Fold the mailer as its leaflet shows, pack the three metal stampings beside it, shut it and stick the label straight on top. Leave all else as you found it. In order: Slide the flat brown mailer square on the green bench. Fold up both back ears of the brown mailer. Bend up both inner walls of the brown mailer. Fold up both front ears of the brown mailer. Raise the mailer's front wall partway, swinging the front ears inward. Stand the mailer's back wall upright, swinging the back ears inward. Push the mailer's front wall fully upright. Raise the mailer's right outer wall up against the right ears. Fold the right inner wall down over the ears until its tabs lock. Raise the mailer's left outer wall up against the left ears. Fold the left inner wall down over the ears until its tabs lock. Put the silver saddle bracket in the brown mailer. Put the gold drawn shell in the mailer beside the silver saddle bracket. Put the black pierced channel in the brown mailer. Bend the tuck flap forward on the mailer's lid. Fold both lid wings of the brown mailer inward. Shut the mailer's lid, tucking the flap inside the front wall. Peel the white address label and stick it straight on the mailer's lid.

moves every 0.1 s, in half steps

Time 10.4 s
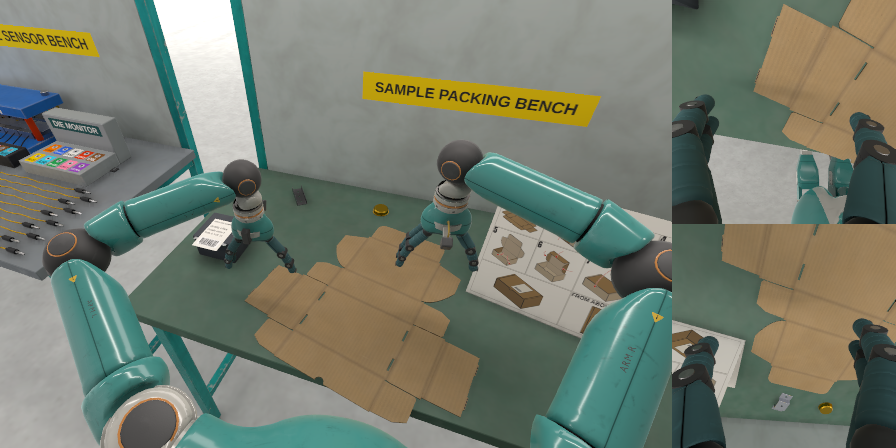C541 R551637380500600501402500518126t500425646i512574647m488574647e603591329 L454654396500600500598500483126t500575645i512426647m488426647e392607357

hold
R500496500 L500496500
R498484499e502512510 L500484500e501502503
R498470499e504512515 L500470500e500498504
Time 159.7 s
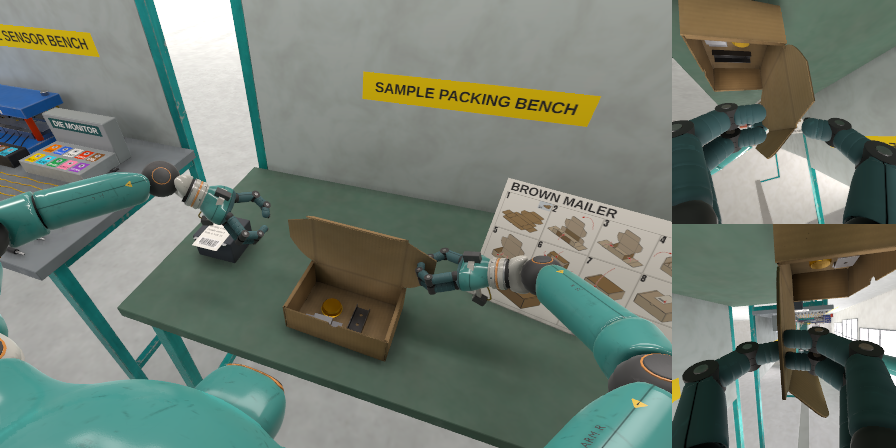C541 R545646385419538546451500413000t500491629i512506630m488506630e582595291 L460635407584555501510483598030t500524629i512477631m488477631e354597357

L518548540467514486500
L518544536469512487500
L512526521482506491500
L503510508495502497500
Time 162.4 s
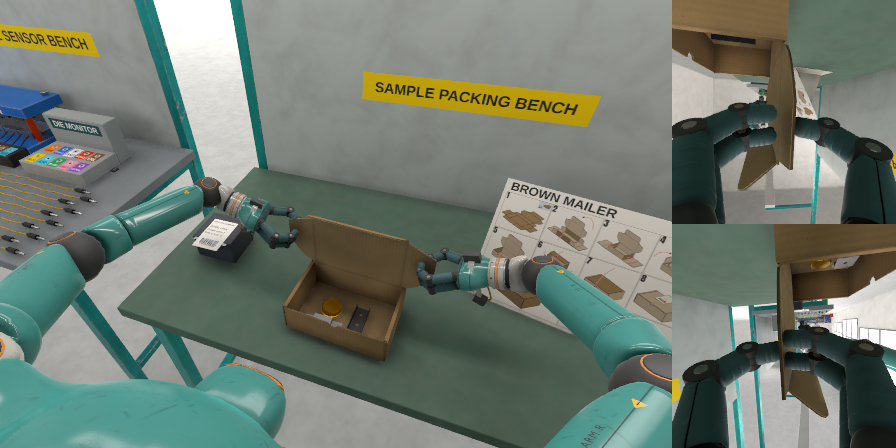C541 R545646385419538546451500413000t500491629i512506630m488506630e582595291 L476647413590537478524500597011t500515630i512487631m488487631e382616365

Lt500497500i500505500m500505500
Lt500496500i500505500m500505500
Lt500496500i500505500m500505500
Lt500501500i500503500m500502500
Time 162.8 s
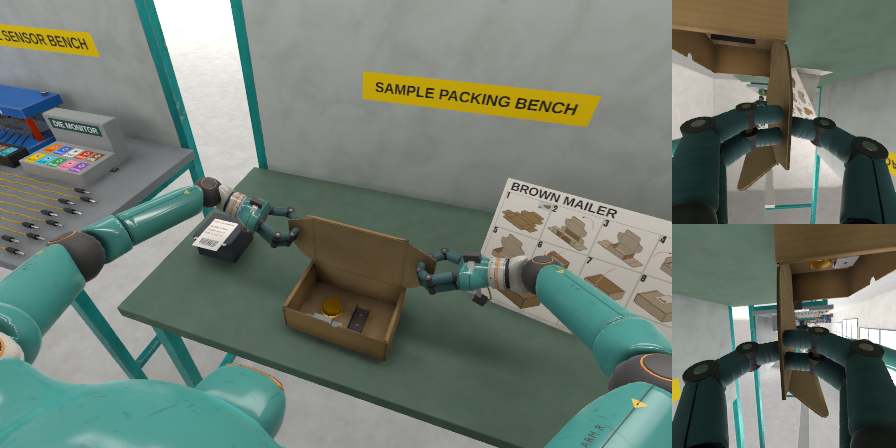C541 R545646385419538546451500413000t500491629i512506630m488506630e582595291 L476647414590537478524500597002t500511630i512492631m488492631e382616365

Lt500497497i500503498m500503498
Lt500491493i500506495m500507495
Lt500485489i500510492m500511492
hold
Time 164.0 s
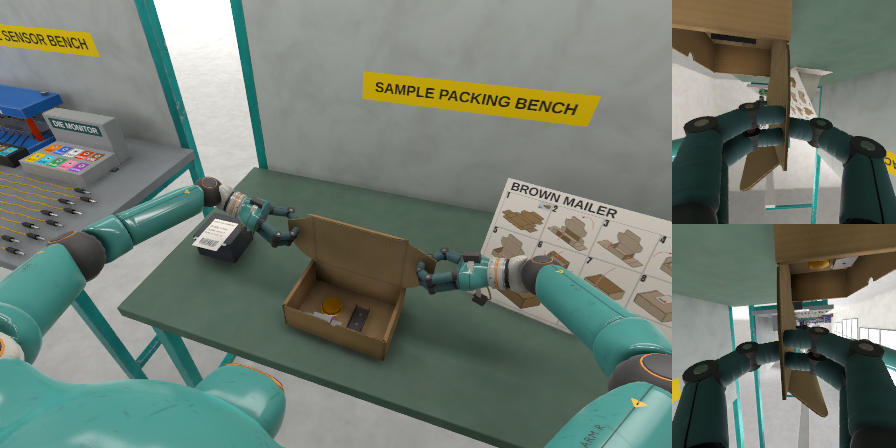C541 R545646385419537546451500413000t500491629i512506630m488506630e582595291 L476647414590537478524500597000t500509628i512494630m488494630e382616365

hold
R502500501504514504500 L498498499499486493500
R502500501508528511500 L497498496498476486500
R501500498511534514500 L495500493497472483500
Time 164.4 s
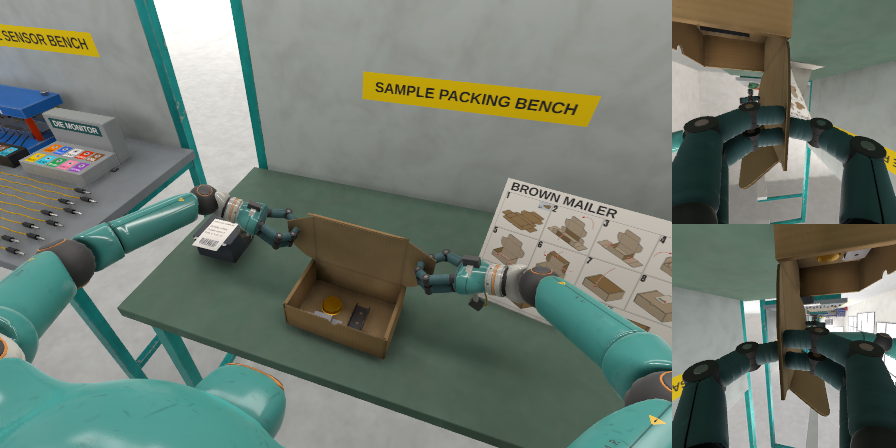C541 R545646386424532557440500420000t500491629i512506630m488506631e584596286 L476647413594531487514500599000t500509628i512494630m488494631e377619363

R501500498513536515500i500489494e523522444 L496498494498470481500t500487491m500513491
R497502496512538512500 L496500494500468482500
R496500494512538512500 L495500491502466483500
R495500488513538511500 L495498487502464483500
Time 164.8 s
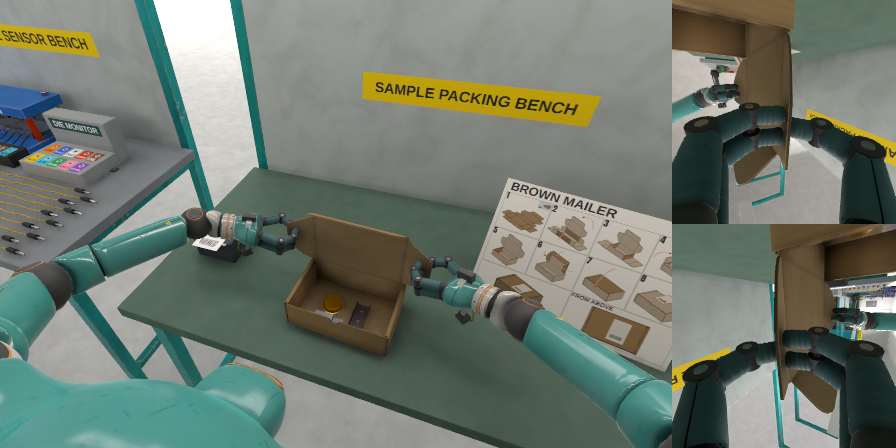C541 R544646385439520577422501438000t500491629i512506629m488507631e588603275 L476646412598520509491499600000t500509629i512494630m488494631e368625355

R495500488513538511500 L498498486501462485500
R492500489512538508500 L498500486503462486500
R491500491510538507500 L497500487502462487500
R489500490508538506500 L500498487503460490500
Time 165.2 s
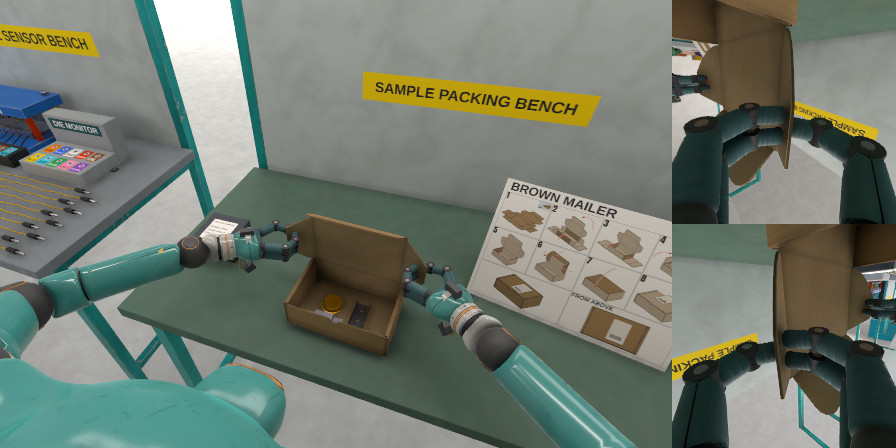C541 R542646384461511591408500460000t500491629i512506629m488507631e586622261 L476646409593512535465500594000t500510629i512494629m488493631e361630348

R488500492505540503500 L504496487503460495500
R488500492504542502500t500515489i500490495m500487490 L505498485501460494500
R489500495504540502500 L505498485501460494500m500514489
R489500495504540502500 L505502485502460496500
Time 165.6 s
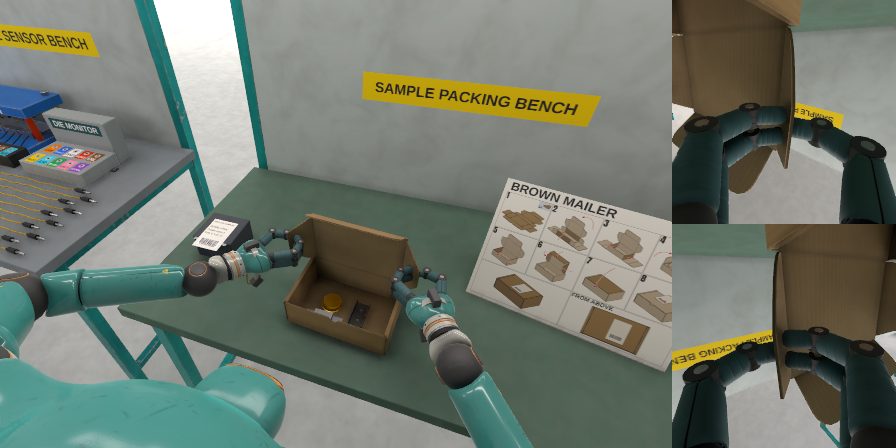C541 R540646382488509599401501487000t500491629i512506630m488507631e569648253 L477646406580508560440500580000t500510629i512494629m488493631e360626350

R487498496504540502500 L506500487501460498500
R485500499499540502500 L508498488497460501500
R482500500495540502500 L511498487493460501500
R479498503492538503500 L514500489491462505500i500511494
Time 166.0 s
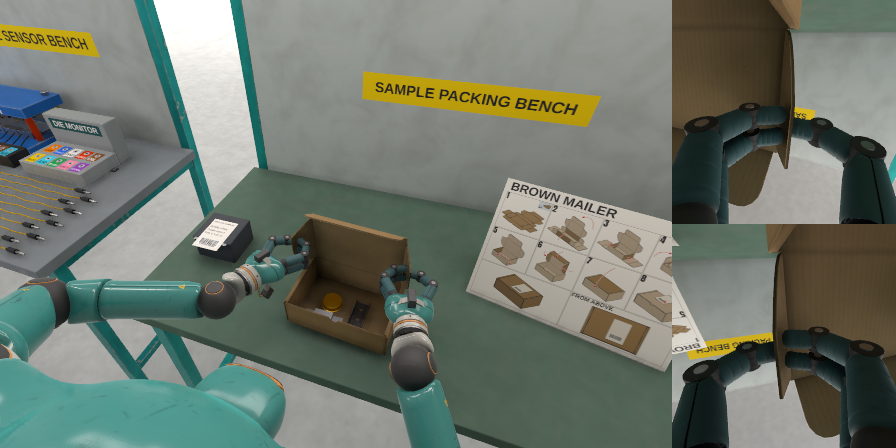C541 R537646382512511599401500512000t500491630i512506630m488507631e542664255 L478646404563510577422500563000t500510629i512494629m488493631e368632351

R479498503489538504500 L517500488490462506500
R478498505489536504500 L518500486488462505500
R477502502487534503500 L514504485487464505500
R478508491484524505500 L506510478485474508500
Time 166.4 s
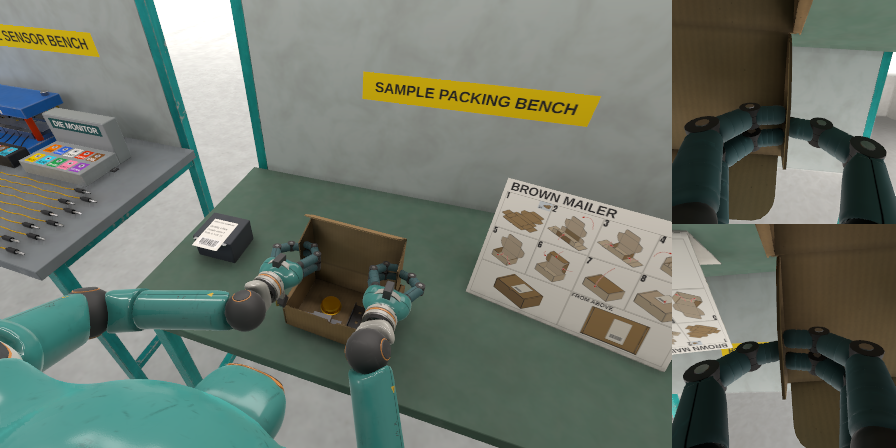C541 R533647382539521590408500540000t500492629i512506630m488506630e519668262 L481647401537521590408501538000t500509629i512494630m488494630e384639352

R480516481482514509500 L498518472482486509500
R482526473479506510500 L491526469479494507500
R484534470478502509500 L489534468476498508500e498502499
R487538471478498509500 L489538472478502509500
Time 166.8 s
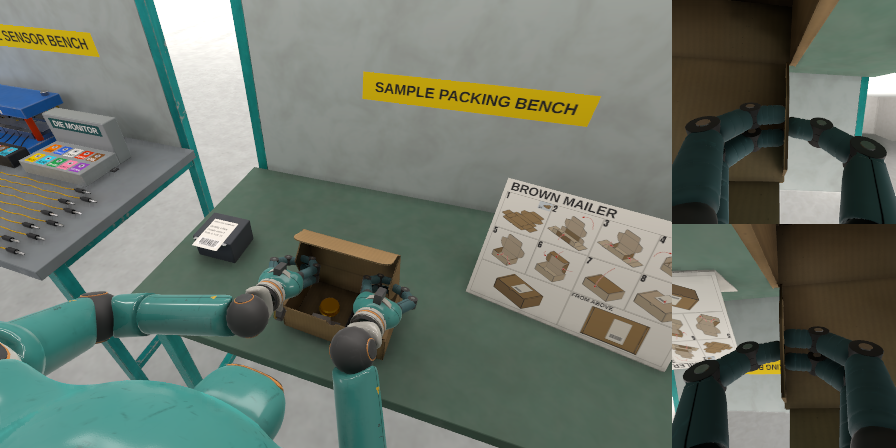C541 R530652376541536584410500544000t500491629i512506631m488506629e512668263 L479653395532537587406500535000t500510629i512495630m488495629e387641351

R489540477479496510500 L489540477480504508500
R491544478482494509500i500489493m500488493 L488542479481504506500
R492542480483494507500 L491538482481504506500m500512493
R495526488 L495522488
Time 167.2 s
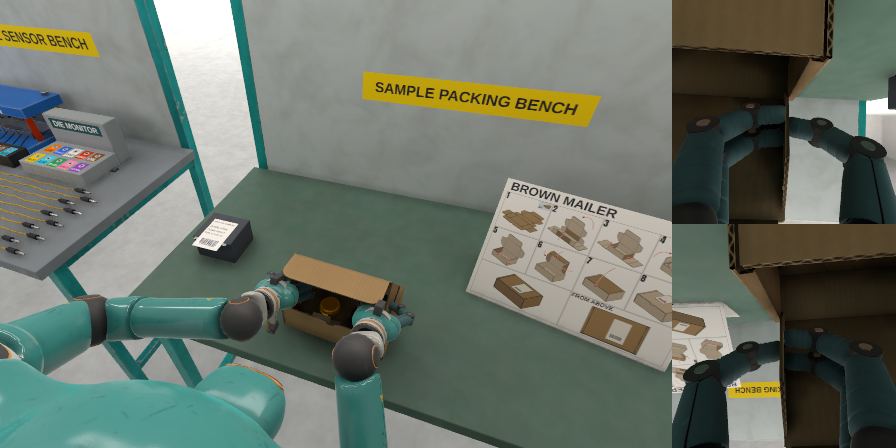C541 R528661371536549580409500541000t500492629i512506631m488506629e512669260 L477661390533550581407500537000t500510629i512495631m488495629e384642350

R497512496495498502500 L499508497
L500502500
Rm500489494 Li500512492
R500500500500500500500
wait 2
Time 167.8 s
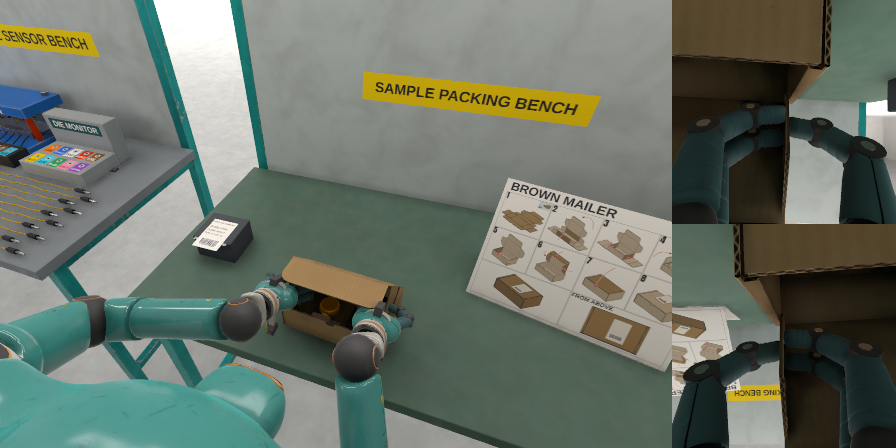C541 R528661370535550579409500541000t500492629i512506631m488506629e512669260 L477662390533549581407500538000t500510629i512495631m488495629e384642350

hold
R500500500i500488492 Li500512491m500511494
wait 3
Rt500514489m500490495
R501502503499492502500t500507495i500494496m500495498
R501506503497484501500t500499500i500500501m500499500
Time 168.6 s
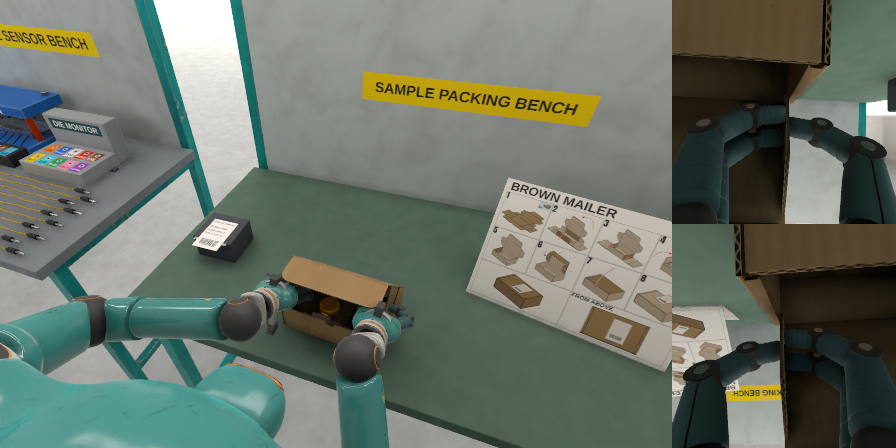C541 R528661371533550580408499539000t500491629i512506631m488506629e513669259 L476662390533549580407500538000t500510629i512495630m488495629e384642350

R502506501498480499500t500498500i500502500m500502500
R501504498500478500500t500497500i500503500m500503500
R495502482500478500500t500497500i500504499m500505500
R488500465500478500500t500492500i500510500m500509501
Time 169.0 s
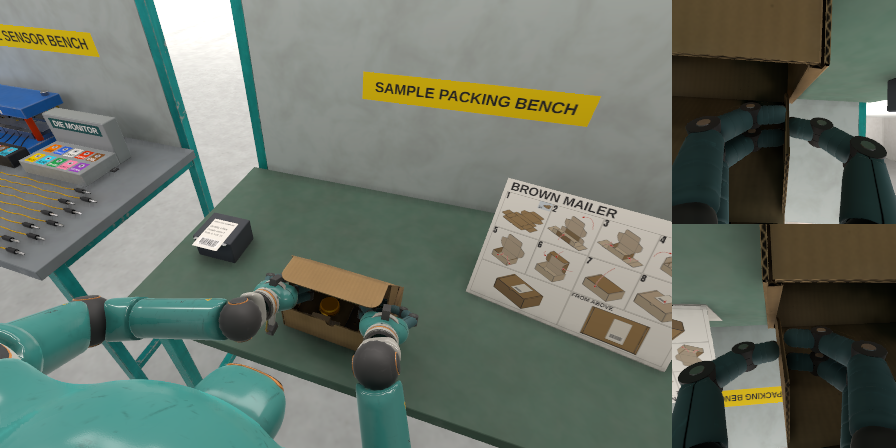C541 R527662369521551584403500524004t500487630i512509631m488509629e522669256 L477662390533549581407500538000t500510629i512495630m488495629e384642350

R482498451500478500500t500490501i500510500m500509501 Lm500510495
R483498445500478500500t500493500i500508500m500507501
R501498449500476500500t500498500
R521498457500472500500m500502500
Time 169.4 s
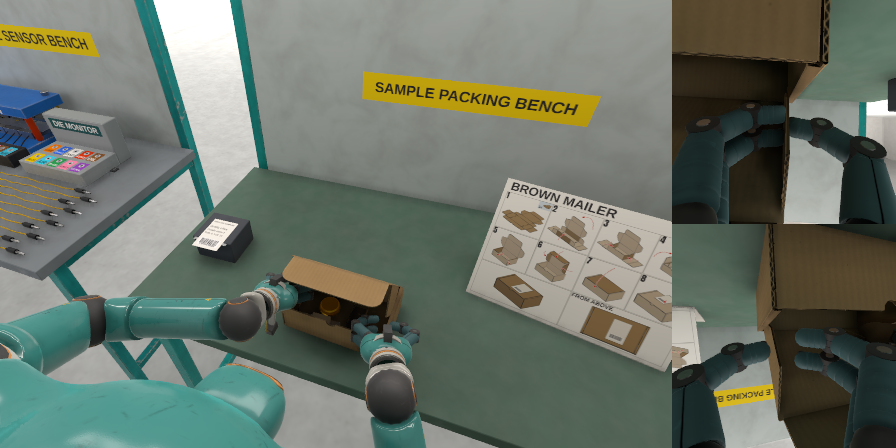C541 R524661358506551586400500507021t500479630i512518631m488517630e530669244 L477661390533549580407500538000t500510629i512495630m488495629e384642350

R544494466500466500500m500501500e605466449
R557492470499462502500e621448453
R559486476498464504500e620436461
R554480480496472507500t500496500i500504500m500504500
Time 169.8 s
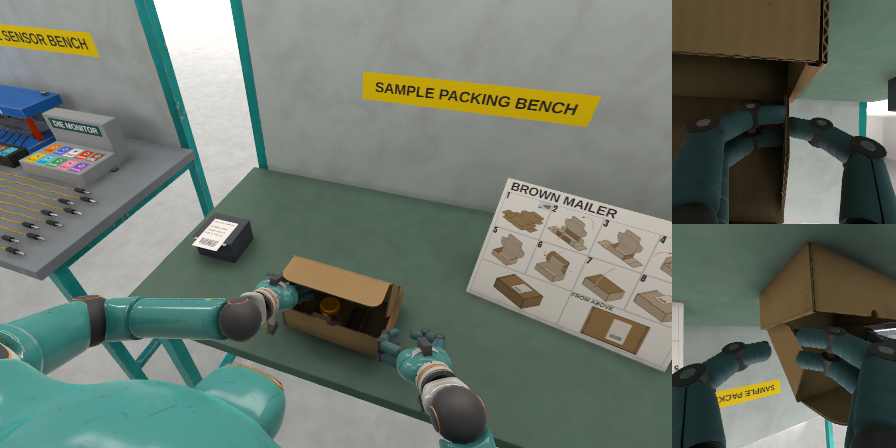C541 R534659351484551584402500482021t500480630i512519631m488518630e554659234 L477661390533549581407500538000t500510629i512495630m488495629e384642350

R539470488492484512500t500488501i500512500m500513500
R525462494487494518500t500484505i500520509m500520510
R511454501482504522500t500483511i500518511m500519512 Li500513490m500510496
R502448505477514524500t500488510
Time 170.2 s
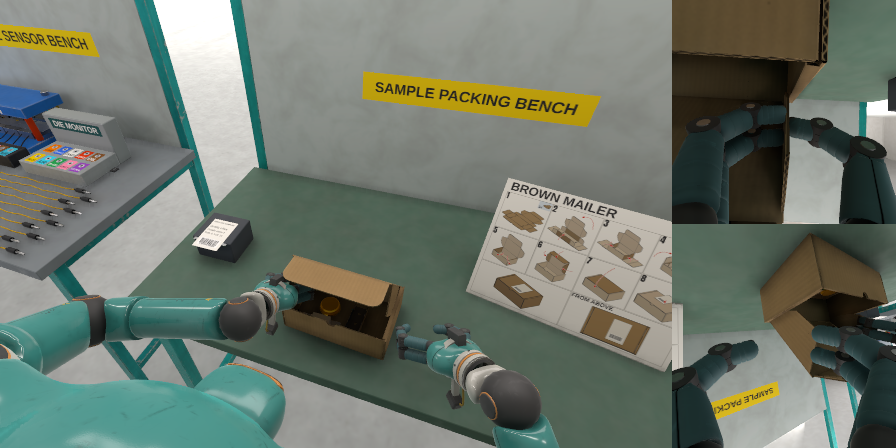C541 R540653350473554580404489476047t500468633i512533636m488532636e566650236 L477661390533549581407500538000t500510629i512495630m488495629e384642350

R498444508475518523500i500505504
R498446508475518523500
R498446508475518523500t500499501
R498446508475520523500e517476571
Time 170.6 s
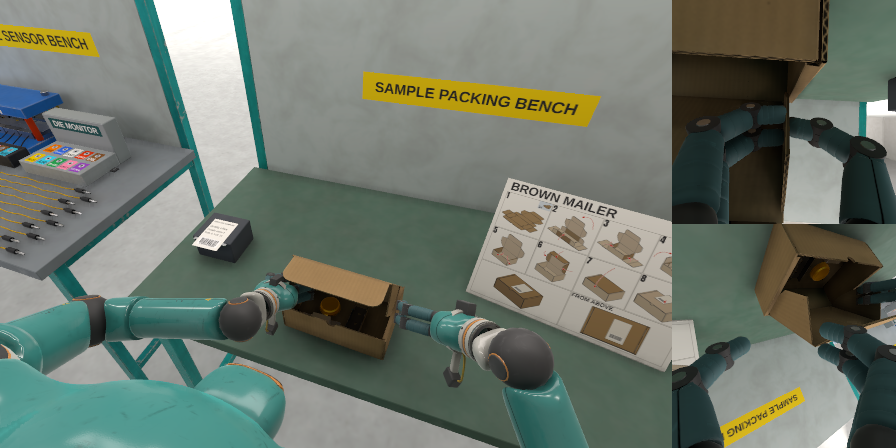C541 R540641351473563573405468492065t500459642i512541642m488541642e572645250 L477661390533549581407500538000t500510629i512495630m488495629e384642350

R498446508474520521500e515472574
R498446508474520521500
R498446508475522519500
R496448509475524519500
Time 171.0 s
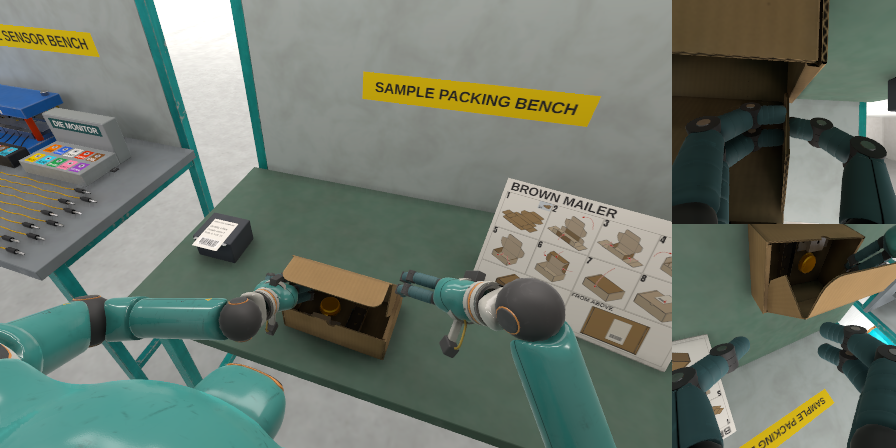C541 R539629352473571565412454513066t500458642i512541642m488541642e575638265 L477661390533549581407500538000t500510629i512495630m488495629e384642350

R490456511475524519500
R484464514476524517500e517444551
R477474520476524517500e526432542
R472482522476526517500e516438544
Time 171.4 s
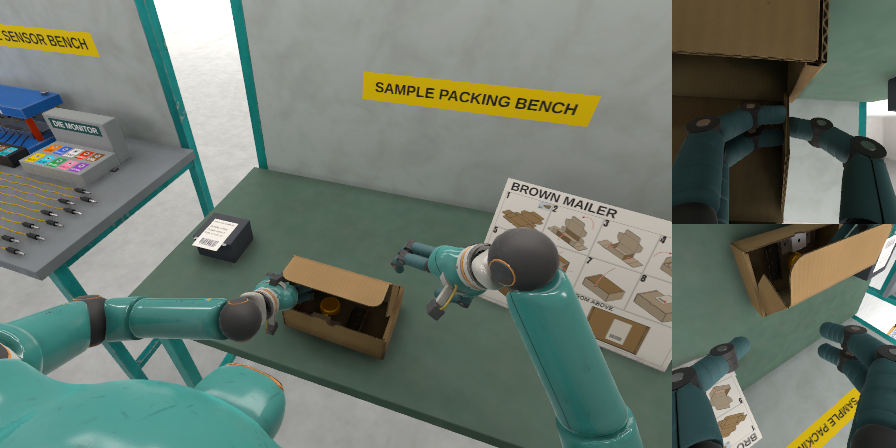C541 R536620355474579555425447540066t500458642i512541642m488541642e579626277 L477661390533549581407500538000t500510629i512495630m488495629e384642350

R463492524474526516500e503450548
R457496528475526514500e493456550
R455500529478526514500e491456549
R453504528478526514500e483464552
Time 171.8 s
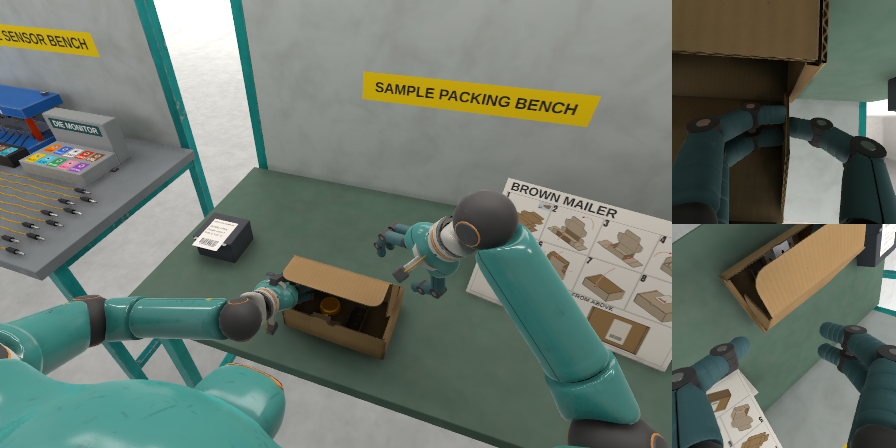C541 R527619361474585545442449563066t500458642i512541642m488541642e578616288 L477661390533549581407500538000t500510629i512495630m488495630e384642350

R453504528476528513500e475470555
R452502530477528511500e474464552
R452502530477528511500e471466550
R453504528478530509500e469466549
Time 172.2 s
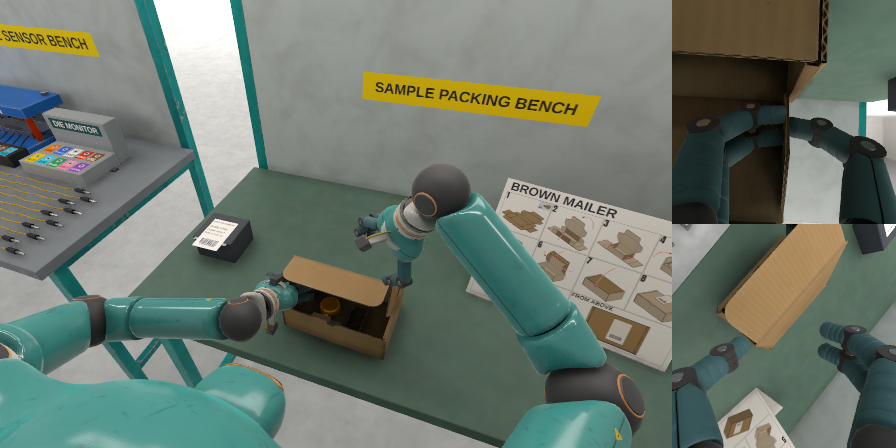C541 R517620367475590535461457582066t500458642i512541642m488541642e573609299 L477661390533549581407500538000t500510629i512495630m488495630e384642350

R453504528476530508500e467464548
R455502529477530506500e461470548
R455502529479530507500
R452504530479530507500e455474542
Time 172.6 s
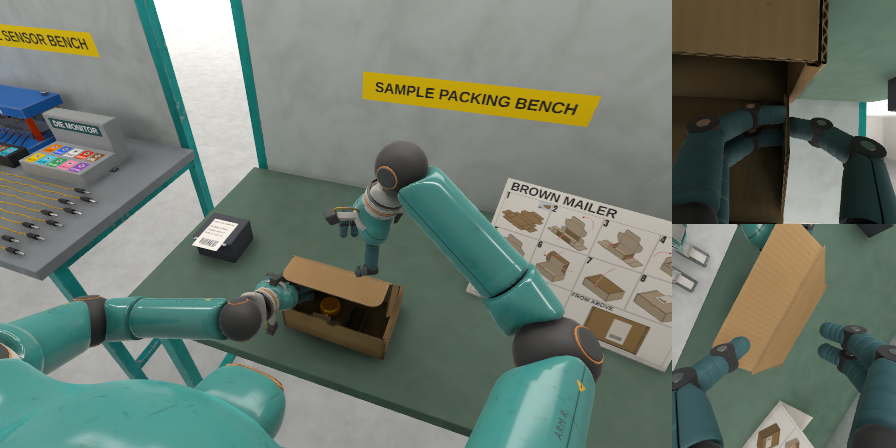C541 R509620372476594526480469593066t500458642i512541642m488541642e564602310 L477661390533549581407500538000t500510629i512495630m488495630e384642350

R453504528478530505500e456462541
R455504529479532503500e452468539
R456510525479532503500 Li500513489m500509496
R460516523477532502500
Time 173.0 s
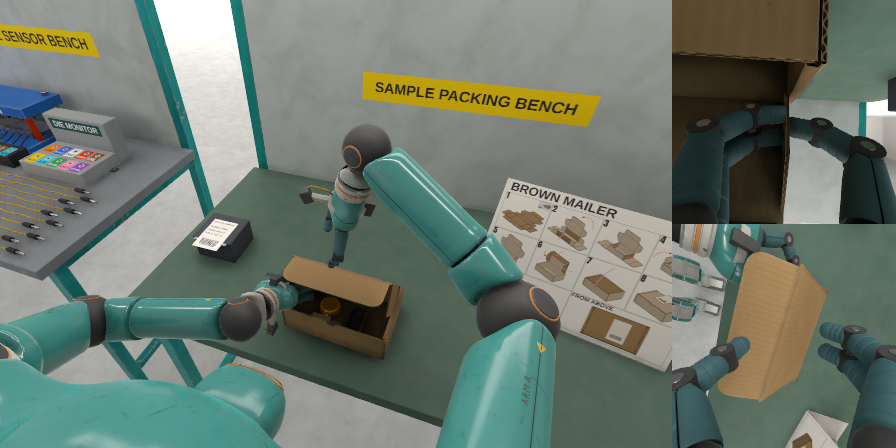C541 R497622379478596514507487599066t500458642i512541642m488541642e554596318 L477661390533549581407500538000t500509629i512495630m488495630e384642350

R464524518478530500500
R469534514480530499500
R473542509481532497500
R477546506481530497500
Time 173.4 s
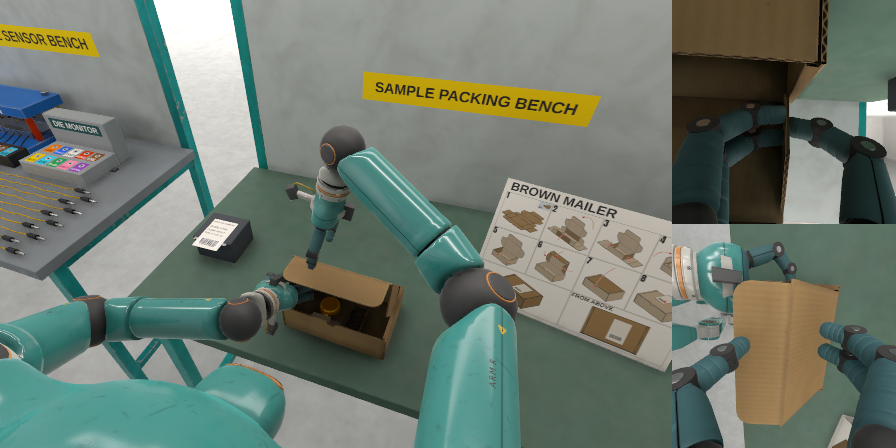C541 R490629381480598503530503595066t500458642i512541642m488541642e543597323 L477661390533549581407500538000t500509629i512495630m488495630e384642350

R482546505487520498500
R491542500494510499500
R498524499
R500508500
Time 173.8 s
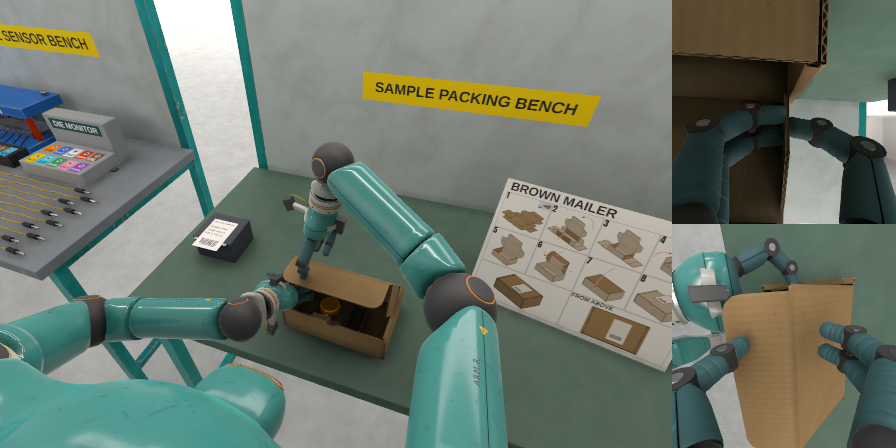C541 R488637382481598498539509591066t500458642i512541642m488541642e540600324 L477662390533549581407500538000t500509629i512495630m488495630e384642350

hold
hold
hold
L500502500497508501500t500493495i500507494m500505498
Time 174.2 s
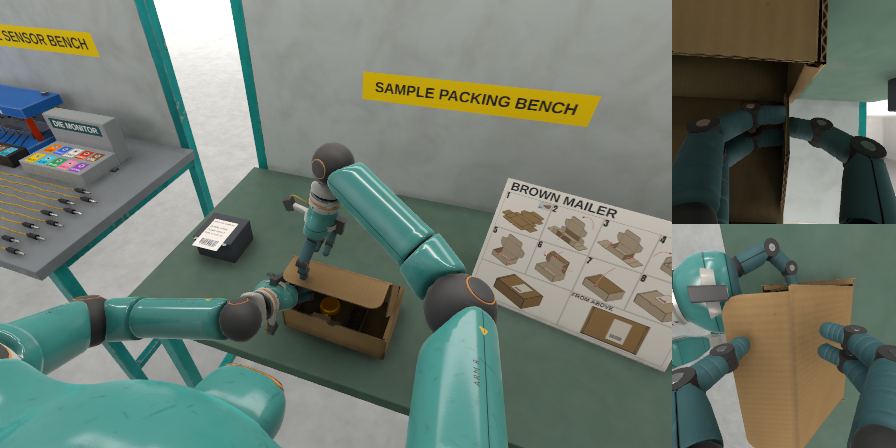C541 R488637382481598499539509592066t500458642i512541642m488541642e540600324 L477662390533549581407500538000t500509629i512495630m488495630e384642350

L499502502497518501500t500499500i500501500m500501500
L498502504499522502500t500502500i500499500m500499500
L498502499500522500500t500503500i500497500m500497500
L492502485500520500500t500504500i500496500m500496500
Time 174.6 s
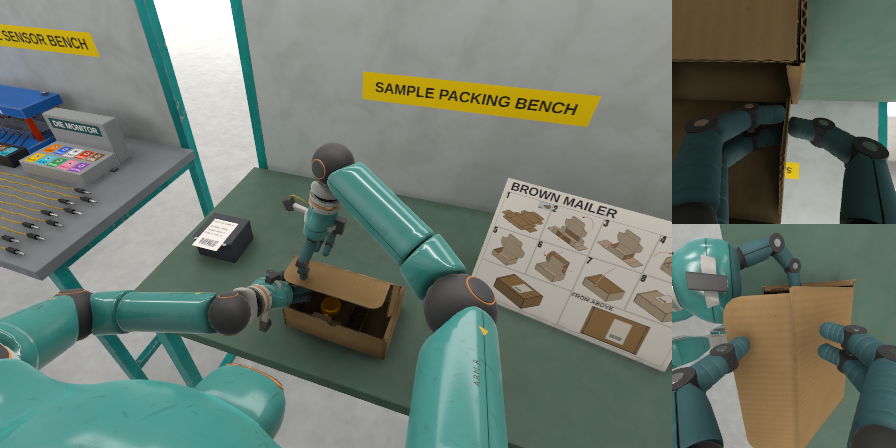C541 R488637382481598499539509592066t500458642i512541642m488541642e540601324 L477662390544550575414500550001t500512629i512493631m488493630e377638351

L485500468500520500500t500508501i500490500m500490500
L478498454500522500500t500508500i500489500m500489500
R500500500 L474498449500522500500t500505500
L465498463500524500500
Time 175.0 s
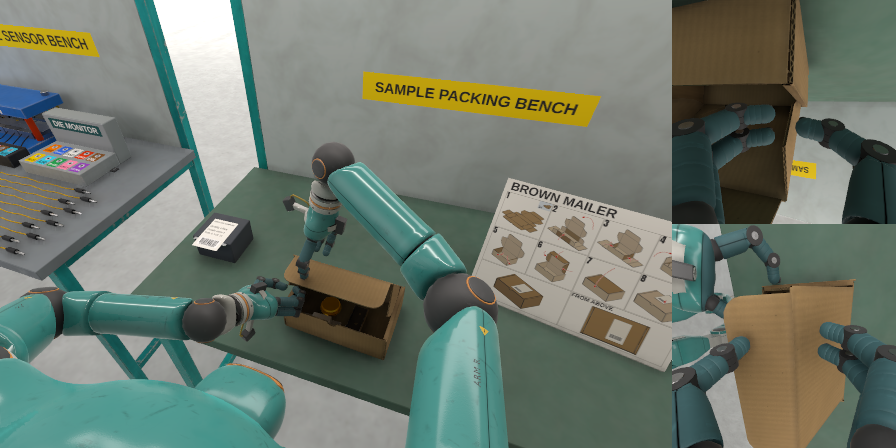C541 R488637382481598499539509592066t500458642i512541642m488541642e540600324 L472662381554550567422500563019t500520630i512483630m488483630e367635348

L458496481500528500500m500498501
L446492505500534500500
L441492520500538500500
Rt500499499 L442494532498536499500
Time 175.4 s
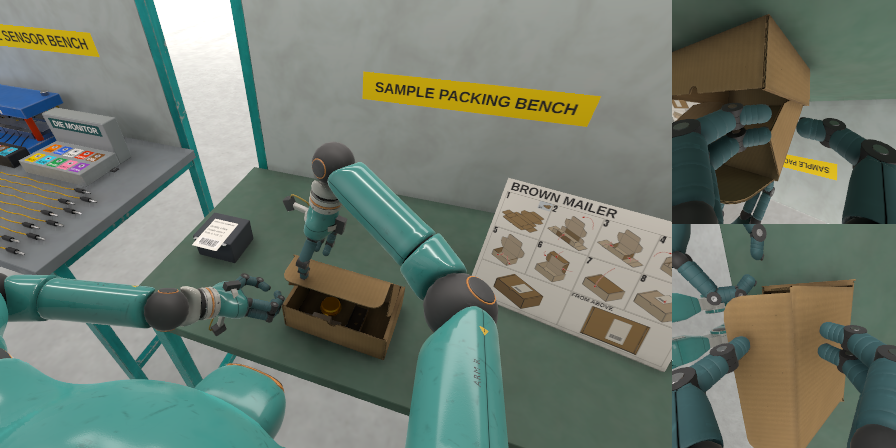C541 R488637382481598499539509592066t500458642i512541642m488541642e540600324 L462660380569551552439500580021t500520629i512481631m488481631e349617346

L453496537492532498500
L473502549484524497500
L493506564480516495500
L510510565478508496500
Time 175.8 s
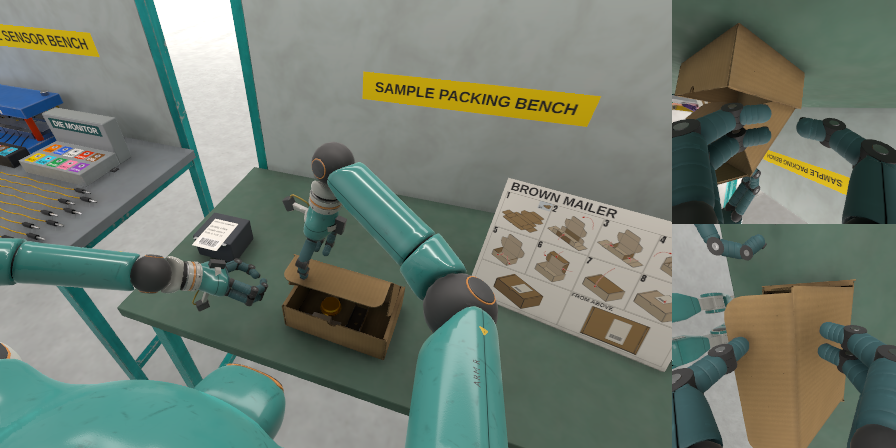C541 R488637382481598499539509592066t500458641i512541642m488541642e540600324 L455661388577553536454507588021t500520629i512481631m488481631e346599349

Rt500500501 L519512561475502497500
L524512556474498498500
L524512559475498501500
L525514563475498501500e599436558
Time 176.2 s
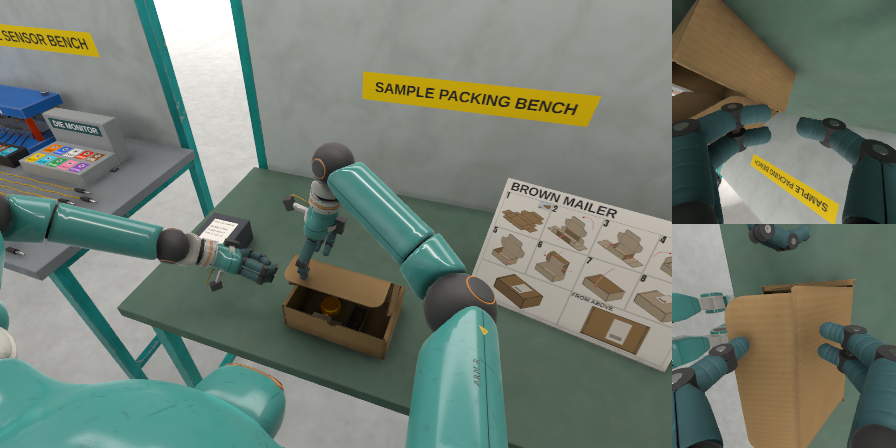C541 R488637382481598499539509592066t500458642i512541642m488541642e540600324 L460664403579556524455527585021t500520629i512481631m488481631e361585362

L523516567473496500500e603452549
L526522573468496502500e621466544
L534518581465494503500e631488538
L545522571463494506500e620518528
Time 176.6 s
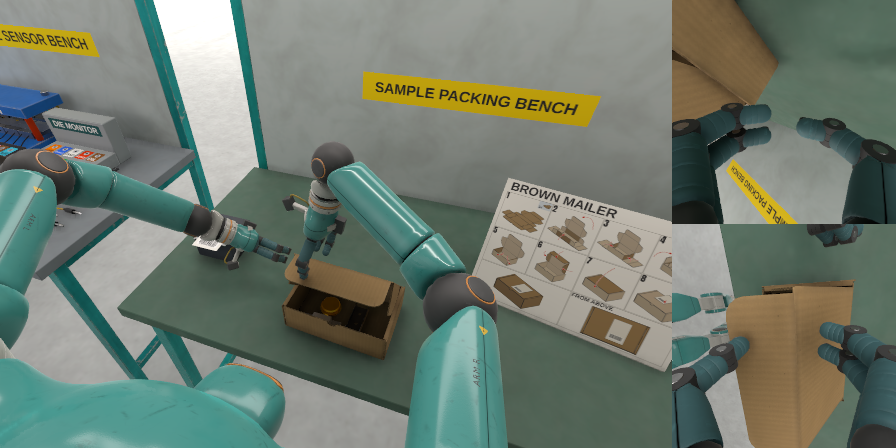C541 R488637382481598499539509592066t500458642i512541642m488541642e540600324 L466667419578561513453545576021t500520629i512481631m488481631e386578371

L552524552462494506500e606544516
L564528525462492506500e594554508
L575526506463490506500e585556500
Rt500501500 L585532486463490506500e581564493
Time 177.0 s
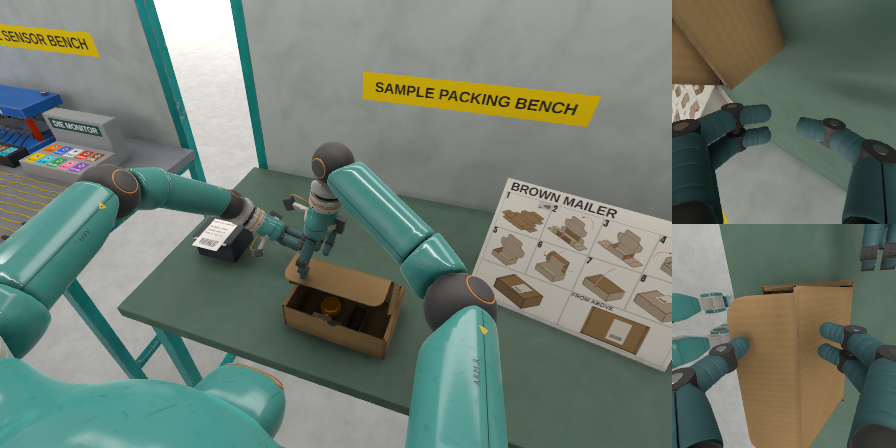C541 R488637382481598499539509592066t500458642i512541642m488541642e540600324 L480673425575566498447562559021t500520629i512481631m488481631e408589373

L583530481465492507500e576568486
L553516488479494505500e548544488
L515508496
L499496502500498500500
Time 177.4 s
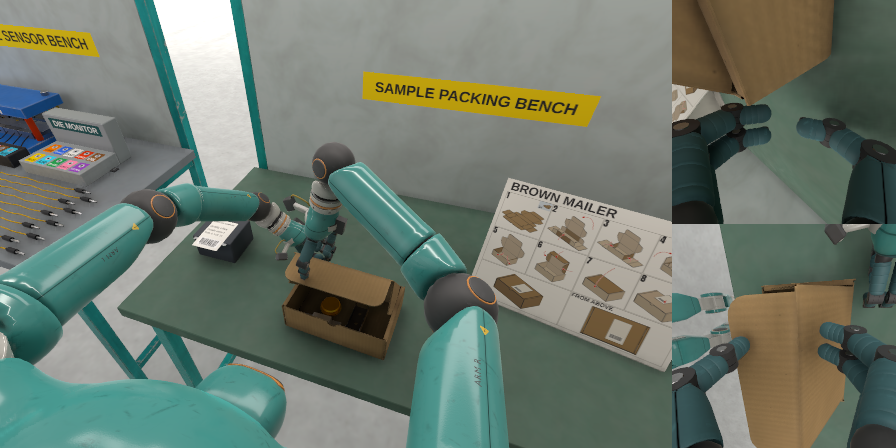C541 R488637382481598499539509592066t500458642i512541642m488541642e540600324 L491677422573568490443568546021t500520629i512481631m488481631e418598371

hold
hold
L501500503
Rt500499500
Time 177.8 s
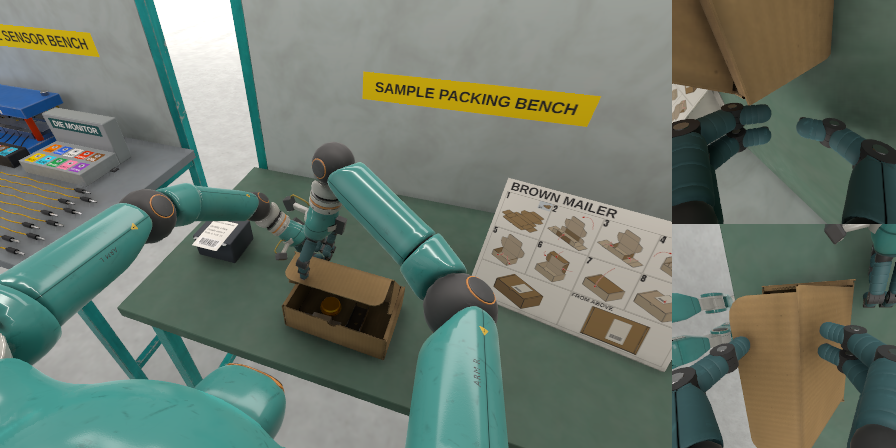C541 R488637382481598499539509592065t500458642i512541642m488541642e540600324 L491677422572568490442568546021t500520629i512481631m488481631e418598371

R499506497 L502502492
R497520492 L505504480
R495530488502498501500 L511504474
R494532486504498500500 L511504472500498500500
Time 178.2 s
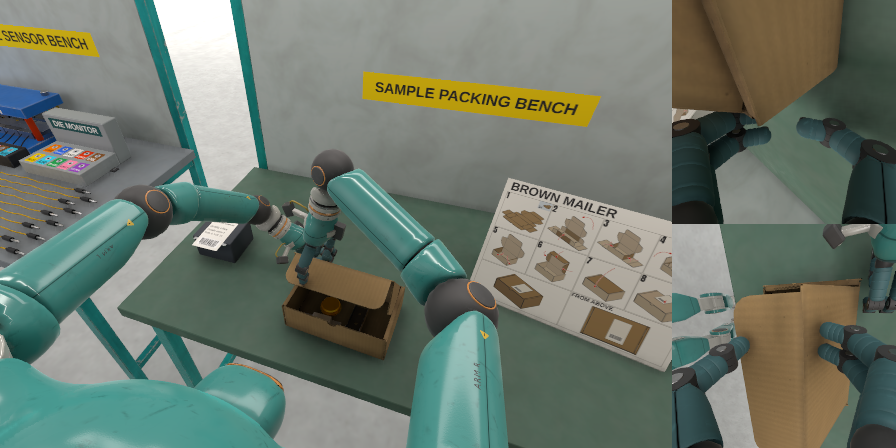C541 R488640381481598499539509592066t500458642i512541642m488541642e541603323 L492677419573568490442568546021t500520629i512481631m488481631e417596372

R493530483509500495500 L507504477
R491532482514500494500
R494532486522500491500t500501500
R496530489528500489500
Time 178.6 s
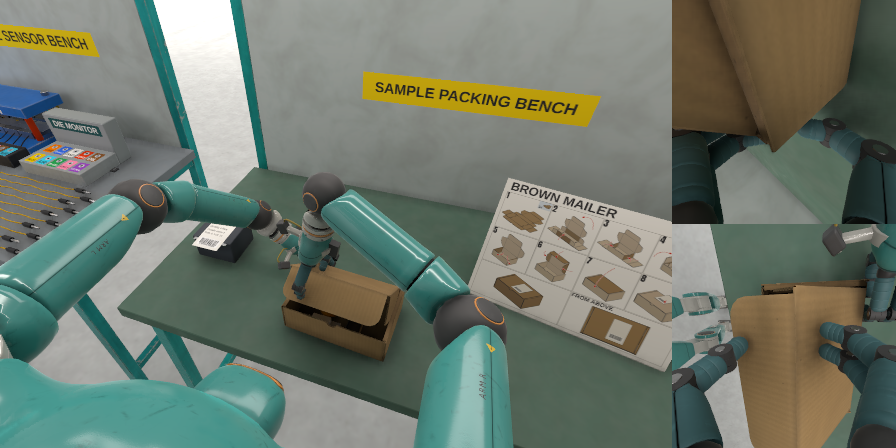C541 R486647377485598510538496592068t500456642i512541642m488542642e544608320 L493678415573568491442568545021t500520629i512481630m488481631e415594372

R498528495528500489500t500502500 Li500501500
R500524504525500490500
R506520514516500495500t500502500m500499501
R510516525503500499500
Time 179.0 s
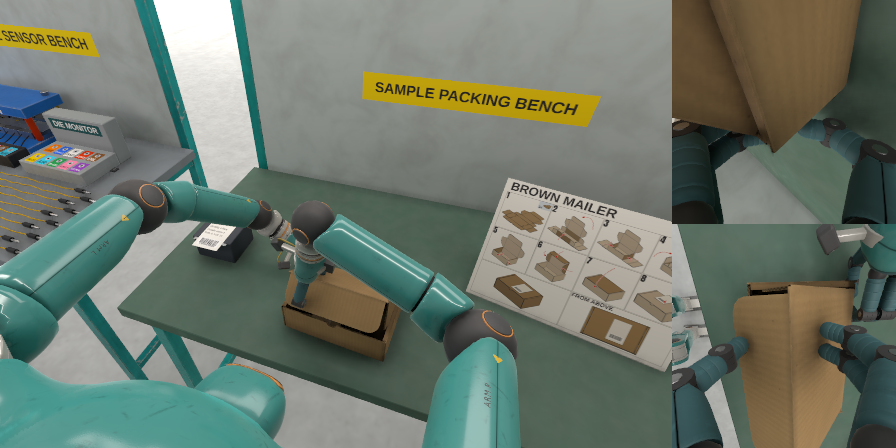C541 R486652378492596526537478590067t500457642i512541642m488541643e547612317 L493678415573568491442568545021t500520629i512482630m488481631e415594372

R514514531491500505500t500503500
R515512534483500507500m500499500
R512516526
R504522511505500498500t500504500
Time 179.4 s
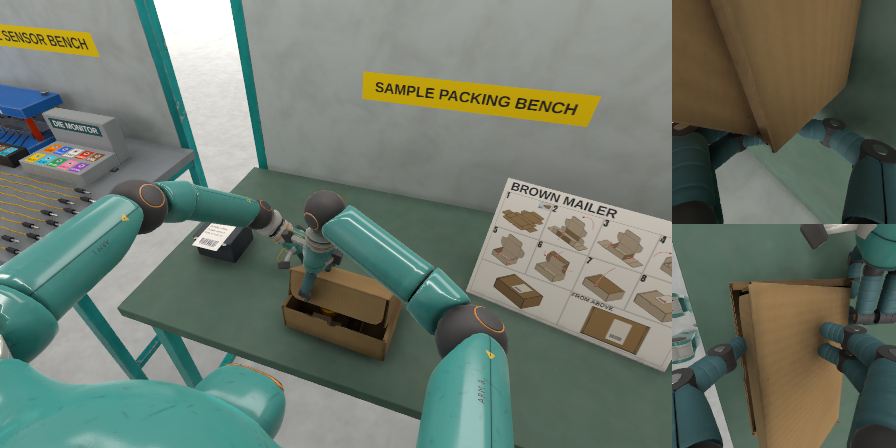C541 R489654384488598518538487592068t500456642i512541642m488541643e544611319 L493678415573568491442568545021t500520629i512482630m488481631e416594372

R498528495521500490500t500505500e517514488
R495530484529500487500
R495524484525500490500
R495514491513500495500m500497499
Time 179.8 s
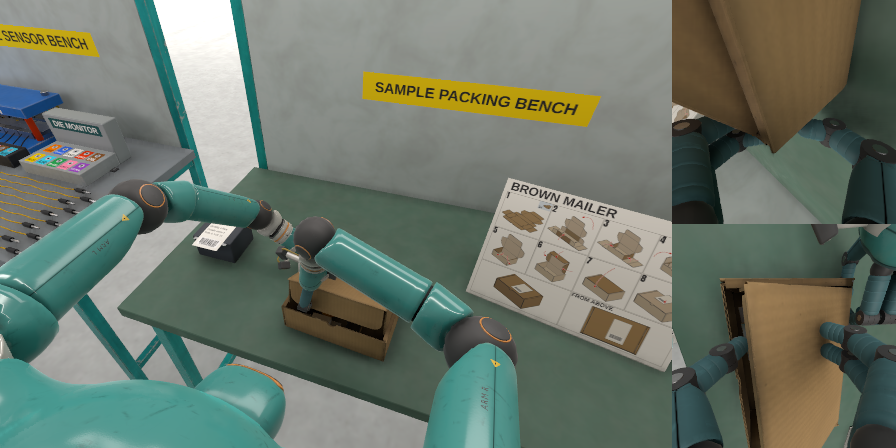C541 R488659382495594534536470588067t500458642i512541642m488544643e548615316 L493678415573568491442568545021t500520629i512482630m488481631e416594372

hold
R500502500m500495499 Li500500501
hold
R499502497497500501500t500494505i500509505m500503505
R498500495492502503500t500490505i500511504m500506505
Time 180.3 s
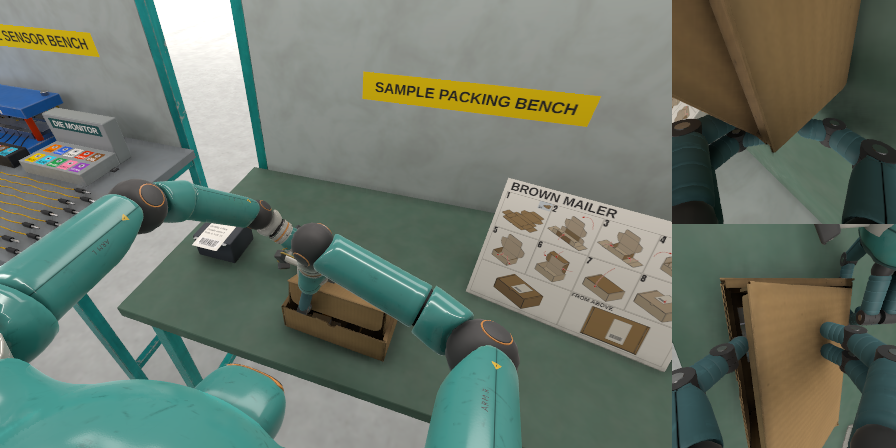C541 R488660382496593535536468588070t500457643i512543643m488544643e548615316 L493678415573568491442568545021t500520629i512481631m488481631e415594372

R498500495487502503500t500489504m500508505
R496500494486500502500t500492502m500506503 Li500500499
R496500494486500502500 L500500500
R496500494486500502500t500499500 L499498502
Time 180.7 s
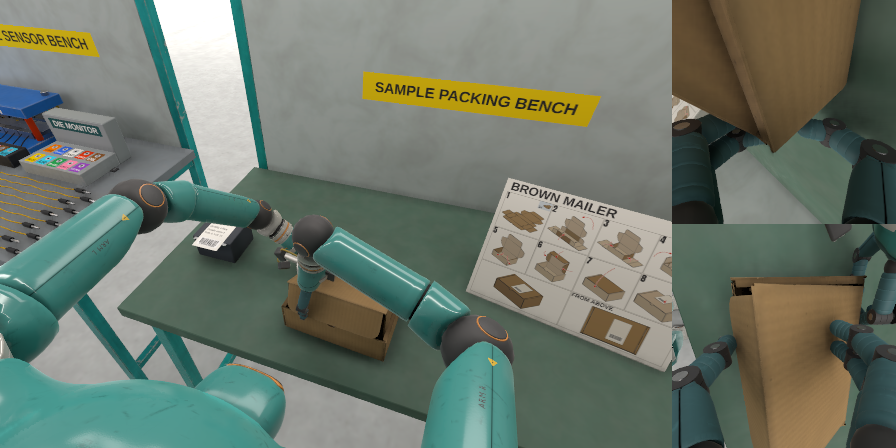C541 R487659380495596527537477590094t500443647i512552646m488556648e546614317 L493678415573568491442568545021t500520629i512481631m488481631e415594372

R495506491485500504500t500504500i500499501m500504500 L492494507
R495514487484500505500t500511499i500494500m500498499 L487488513
R495520487481500506500t500511499m500495499 L480482517
R496524489481500506500i500493500m500495500 L478478518504502502500
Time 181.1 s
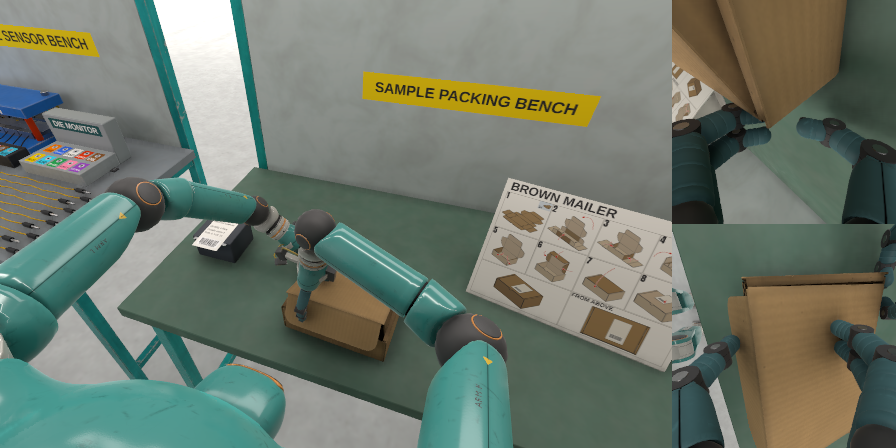C541 R486661378491598516538488592088t500449646i512551646m488558647e545615318 L491676418573568491442568545021t500520629i512481630m488481631e414592373

R495526491484500505500 L474478516506506505500
R498526495489500504500i500498501m500496501 L473478509512512508500
R499520497t500502500i500499500m500494501 L476476499516516512500e484460501
R499520497497500501500t500494500i500505500m500491501 L478476494521518517500e484452501
